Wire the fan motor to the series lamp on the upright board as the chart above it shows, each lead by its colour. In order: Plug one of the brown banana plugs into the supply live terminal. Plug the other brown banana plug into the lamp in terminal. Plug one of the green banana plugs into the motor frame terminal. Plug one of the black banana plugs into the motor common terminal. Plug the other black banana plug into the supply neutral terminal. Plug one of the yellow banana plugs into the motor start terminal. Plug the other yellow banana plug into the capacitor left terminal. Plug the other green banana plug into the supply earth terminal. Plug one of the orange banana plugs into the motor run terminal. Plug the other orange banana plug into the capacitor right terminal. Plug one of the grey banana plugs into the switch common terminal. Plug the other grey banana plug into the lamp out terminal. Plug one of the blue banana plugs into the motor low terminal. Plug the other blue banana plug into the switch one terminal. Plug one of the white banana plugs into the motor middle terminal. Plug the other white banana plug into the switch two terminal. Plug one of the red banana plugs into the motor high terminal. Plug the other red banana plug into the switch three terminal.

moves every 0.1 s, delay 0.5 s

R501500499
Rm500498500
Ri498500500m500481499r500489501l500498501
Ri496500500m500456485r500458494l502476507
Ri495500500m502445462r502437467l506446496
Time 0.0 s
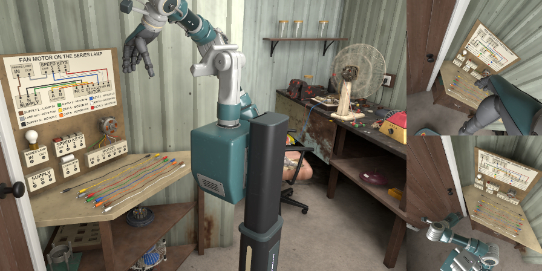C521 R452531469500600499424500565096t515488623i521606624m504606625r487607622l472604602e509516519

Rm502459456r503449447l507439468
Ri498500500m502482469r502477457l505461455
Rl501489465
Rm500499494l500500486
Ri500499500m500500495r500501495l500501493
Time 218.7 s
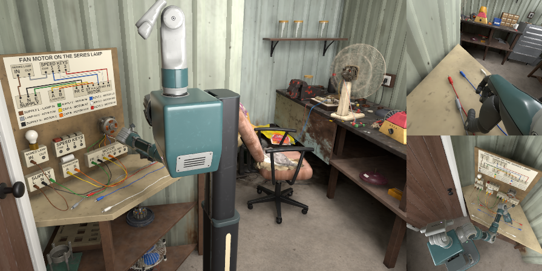C521 R430668607499590544600500503024t517520607i517574607m506543574r490540566l479539560e471635536

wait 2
R500504504
R499510510
R499516515501499500500
R499519518
R500520515501499500500
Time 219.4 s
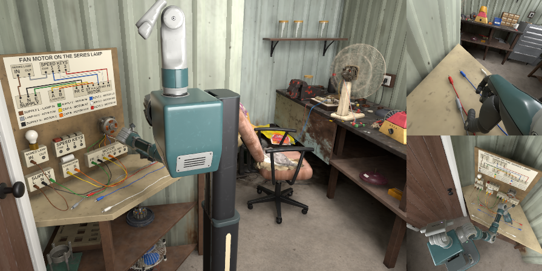C521 R430668607499590544600500503024t517520607i517574607m506543574r490540566l479539560e471635536

R500519510501499500500
R500515505
R500509502
R500504500
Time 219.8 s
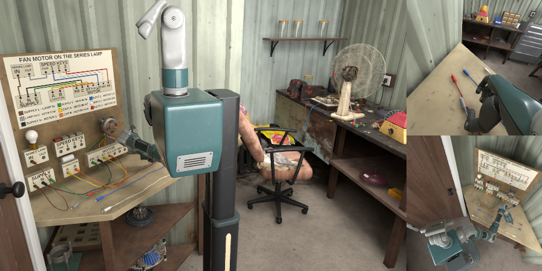C521 R429674612499590544600500504024t517520607i517574607m506543574r490540566l479539560e468634538

hold
hold
Rt500503500i500498501
Rt500505500i500495501
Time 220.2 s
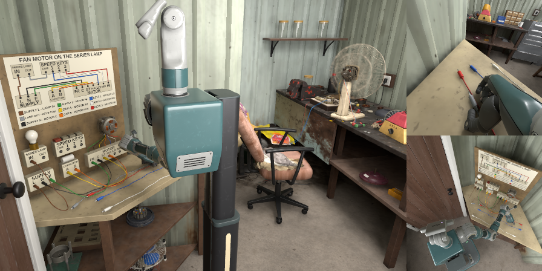C521 R429681616498589545600500504024t517520607i517574607m506543574r490540566l479539560e466634538

hold
Ri501495500
Rt500502500i501495500
Ri501495500
Rt500502500i500495500
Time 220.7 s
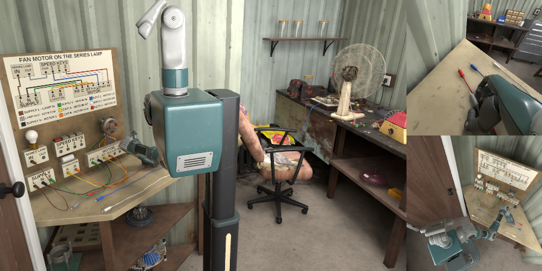C521 R429682617498589545600500505023t517521606i517573607m506543574r490540566l479539560e466634538

Rt500503500i500495500
Rt500504500i500495500
Rt500504500i501495500
Rt500504500i501495500
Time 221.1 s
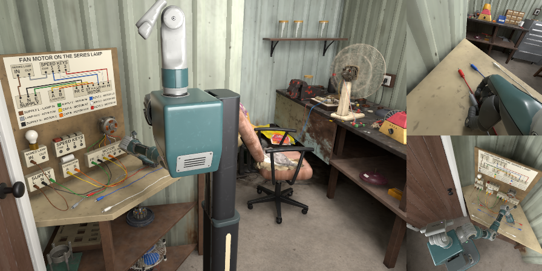C521 R429682617498589545600500505015t517525606i517567608m506543574r490540566l479539560e466634538

Rt500501500i501495500
Rt499498500i500495500
Ri500494500
Ri501494499
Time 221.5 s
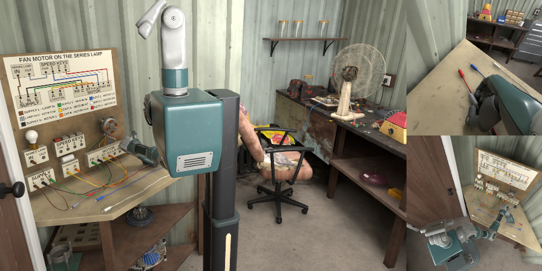C521 R429682617498589545600500504009t518529606i518561608m506543574r490540566l479539560e466634538

Ri501494499
Rt500503499i500497498
Rt501508498i501494496m500500498r500500498l500500498
Rt501512496i502490493m500500497r500500497l501500497
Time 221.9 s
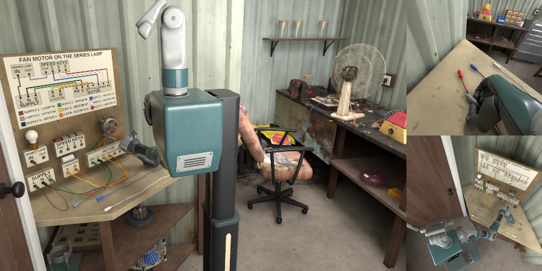C521 R429682617498589545600500504006t518530606i519557609m506543574r490540566l479539560e466634538

Rt502512495i503488492m500500497
Rt501511495i502487492m500500497r500500497l501501497
Ri503486492m500500497r500500497
Rt501511495m500500497l500500498
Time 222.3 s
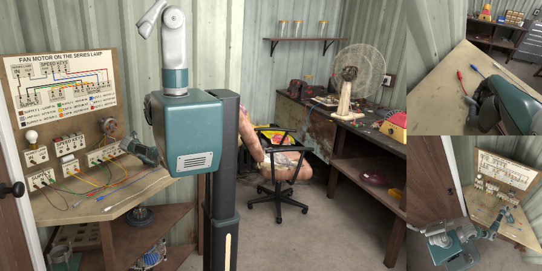C521 R429682617498589545600500504005t517528606i519554609m506543574r490540566l479539560e466634538

Rm500500497r499500497l500500498
hold
R500499499i503485491m500500497r500501497l500501498
hold
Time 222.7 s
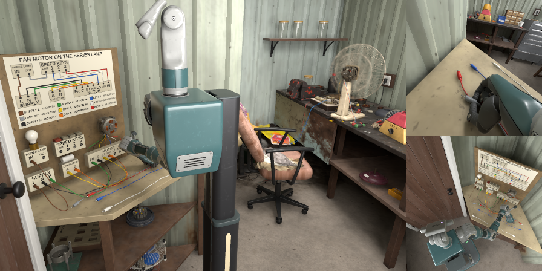C521 R429682617498589545600500504001t518533606i519554609m506544571r491540563l479540557e466634538

Rt502511494m500500497r500501498l500501498
hold
Ri503485490m500501498
Rt501509496i502489492m500501501r500500501l500500501
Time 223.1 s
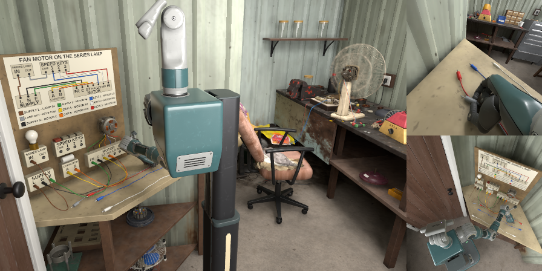C521 R429681617498589545600500504000t517534606i519555609m506544567r490540559l479540554e466634538

Rt501501500i500500496m500500506r500500504l500500503
Rt501496501i499509498r500499508l501497505
Rt501494501i499510498m500500505r500499507l501498506
Rt500494501i499510499
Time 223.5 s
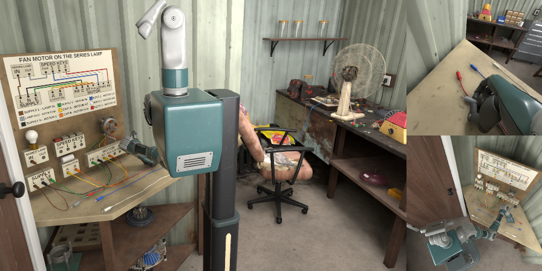C521 R429681617498589545600500504000t517534606i519555610m506544564r490541557l478541552e466634538

Rt500497499i500504500m500500502r500500502
Rt500500499m500500504l500500501
Rr500500501l500500501
R501495498m500500503
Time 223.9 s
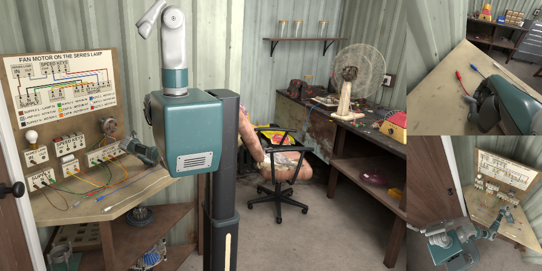C521 R429681617498589545600500504003t518533607i518558608m506544568r490541561l478540555e466634538

R501489496
R501483491
R501478486
R501479483
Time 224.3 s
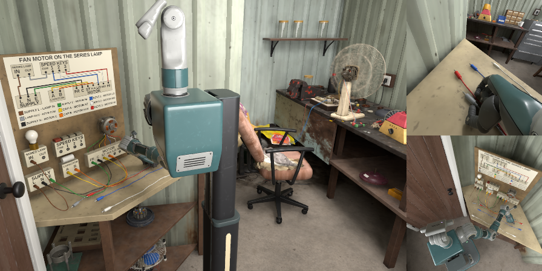C521 R429681617498589545600500504012t518528607i518566607m506544572r490540566l479539559e466634538

R501482482
R501487485501500500500
R501491488
R501495493
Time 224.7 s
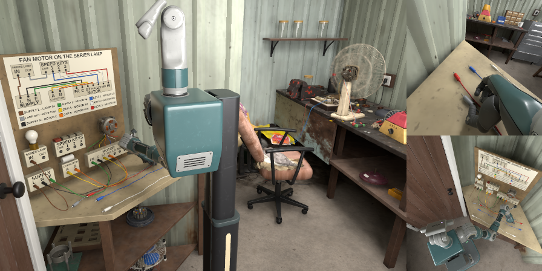C521 R429676614498589545600500505012t518528606i518566607m506544574r490540566l479539560e468635537

hold
hold
R500502508499498500500t499498500i499502500
R499505517499496500500t499495500i499505500e500493511
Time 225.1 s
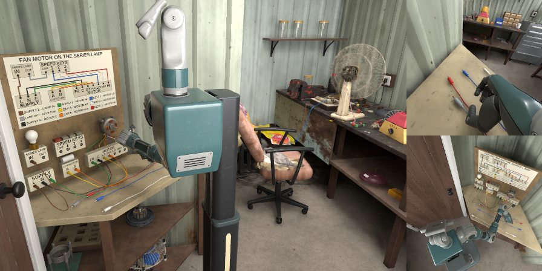C521 R429669608498589546600500505012t518528606i518566607m506544574r490540566l479539560e471636535

R500509524499494500500t499495500
R500514527499493500500
R500520519499494501500
R500523507
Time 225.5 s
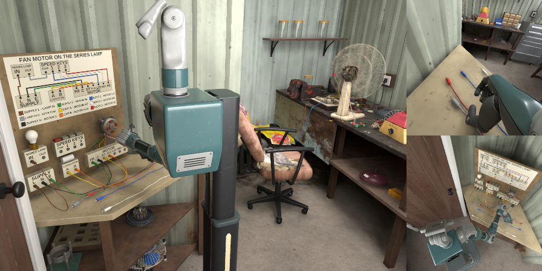C521 R429668607498589546600500505012t518528606i518566607m506544574r490540566l479539560e471636535

R500519500
R500512499501500500500
R500505499
hold
